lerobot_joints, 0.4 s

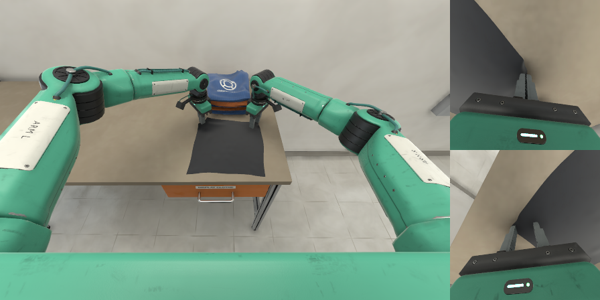R joints 73 19 -81 59 -105 84 -11, 743 -138 824, 0 1 -100, -77 63 0, 37. L joints 89 14 -113 58 100 -68 -11, 746 104 835, 4 0 -100, 81 59 3, 2. Torso joints 624. Base. Head 0 52. Camera 133 0 1407, 61 0 -79, 0 -100 0
{"right_j1.pos": 73.2, "right_j2.pos": 18.6, "right_j3.pos": -80.9, "right_j4.pos": 58.6, "right_j5.pos": -105.3, "right_j6.pos": 84.0, "right_j7.pos": -11.2, "right_grip.pos": 34, "left_j1.pos": 89.1, "left_j2.pos": 13.5, "left_j3.pos": -112.8, "left_j4.pos": 58.1, "left_j5.pos": 99.9, "left_j6.pos": -68.5, "left_j7.pos": -10.6, "left_grip.pos": 2, "t1.pos": 623.6, "forward.pos": 0.0, "left.pos": 0.0, "turn_left.pos": 0.0, "pan.pos": -0.1, "tilt.pos": 51.9}

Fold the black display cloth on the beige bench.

{"right_j1.pos": 73.0, "right_j2.pos": 18.3, "right_j3.pos": -81.0, "right_j4.pos": 58.0, "right_j5.pos": -105.4, "right_j6.pos": 83.7, "right_j7.pos": -11.2, "right_grip.pos": 34, "left_j1.pos": 89.1, "left_j2.pos": 13.5, "left_j3.pos": -112.8, "left_j4.pos": 58.1, "left_j5.pos": 99.9, "left_j6.pos": -68.5, "left_j7.pos": -10.7, "left_grip.pos": 0, "t1.pos": 623.6, "forward.pos": -0.1, "left.pos": 0.0, "turn_left.pos": 0.0, "pan.pos": -0.1, "tilt.pos": 51.9}
